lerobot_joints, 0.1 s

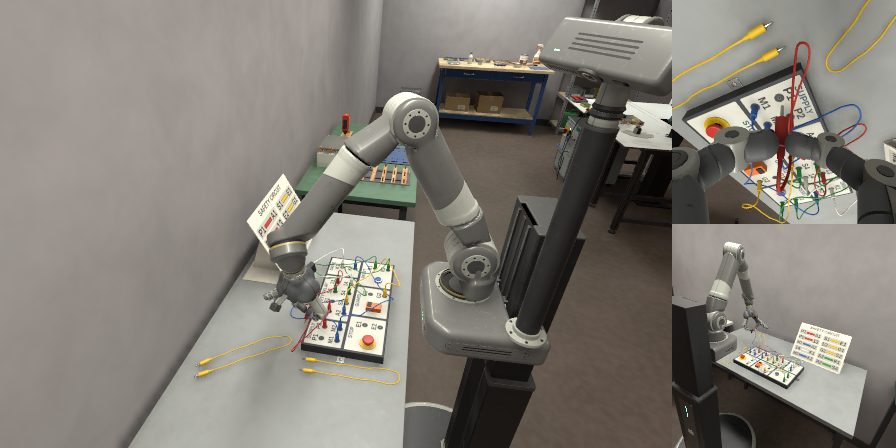R joints -3 25 14 119 -39 59 48, 478 51 1044, -11 -24 -96, 86 -51 3, 4, tips 0 -17 159, 30 126 156, 0 11 161, -30 123 159. Torso joints 875. Base. Camera 303 886 1844, 10 -85 -51, -99 -13 2
{"j1.pos": -2.5, "j2.pos": 24.6, "j3.pos": 14.0, "j4.pos": 118.5, "j5.pos": -38.8, "j6.pos": 58.6, "j7.pos": 47.8, "grip.pos": 3, "thumb_x.pos": 0.0, "thumb_y.pos": -16.7, "thumb_z.pos": 158.6, "index_x.pos": 30.3, "index_y.pos": 125.8, "index_z.pos": 156.0, "middle_x.pos": 0.0, "middle_y.pos": 10.7, "middle_z.pos": 161.0, "ring_x.pos": -30.3, "ring_y.pos": 122.7, "ring_z.pos": 158.8, "t1.pos": 875.0, "forward.pos": 0.0, "left.pos": 0.0, "turn_left.pos": 0.0}

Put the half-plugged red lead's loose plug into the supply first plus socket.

{"j1.pos": -5.4, "j2.pos": 29.4, "j3.pos": 10.7, "j4.pos": 115.7, "j5.pos": -43.2, "j6.pos": 66.7, "j7.pos": 50.3, "grip.pos": 0, "thumb_x.pos": 0.0, "thumb_y.pos": -4.0, "thumb_z.pos": 150.7, "index_x.pos": 30.3, "index_y.pos": 126.1, "index_z.pos": 155.7, "middle_x.pos": 0.0, "middle_y.pos": -8.2, "middle_z.pos": 147.9, "ring_x.pos": -30.3, "ring_y.pos": 126.0, "ring_z.pos": 155.5, "t1.pos": 874.9, "forward.pos": 0.0, "left.pos": 0.0, "turn_left.pos": 0.0}
